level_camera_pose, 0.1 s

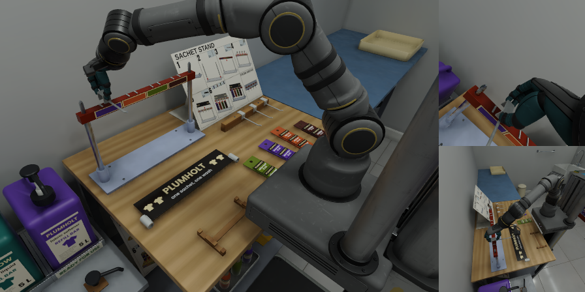R -285 345 629, -8 99 7, -74 -11 67, 23, tips 13 20 104, 18 56 105, 3 56 105. Base. Camera 628, 3 63 78, 100 -4 0
R429586407492599507426489567023t500500500i500500500m500500500 B500500500

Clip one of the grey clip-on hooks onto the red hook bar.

R429586408492599507426489567008t502524492i499483494m500492497
